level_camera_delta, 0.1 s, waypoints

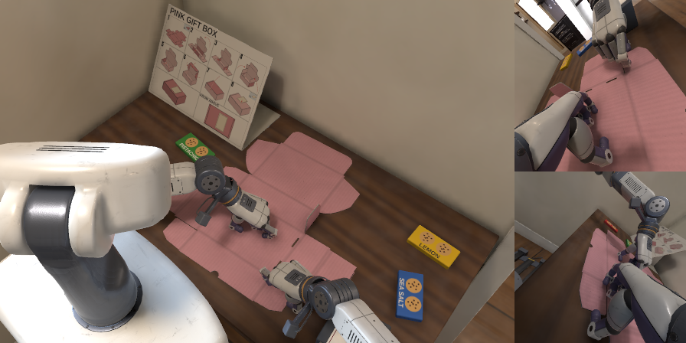R 38 1104 497, -11 99 12, -68 -17 71, 33, tips 16 13 108, 16 78 108, 6 44 74, -10 40 66, -21 39 60. L -24 1107 659, 0 100 1, -96 0 28, 31, tips 16 -15 107, 16 -78 108, 6 -44 74, -10 -40 66, -21 -39 60. Base. Camera 1866, -1 79 61, 100 1 0

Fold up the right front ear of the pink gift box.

R495496505500500501486t500504499i499500500m500499500r500500499l500499500 L499515499498500500504t500501500i499495503m500500500r500500501l500500500 B500500500
